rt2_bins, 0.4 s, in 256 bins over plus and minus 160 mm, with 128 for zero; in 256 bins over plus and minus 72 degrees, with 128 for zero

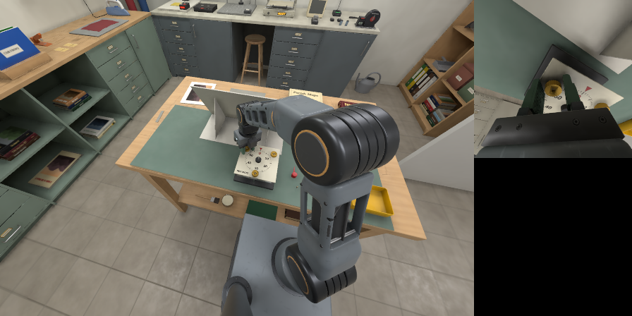R 422 247 97, 1 -1 -100, 65 -76 1, 34. Camera 9 184 630, 55 14 -83, 25 -97 0

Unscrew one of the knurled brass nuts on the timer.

0 128 128 128 129 128 51 161
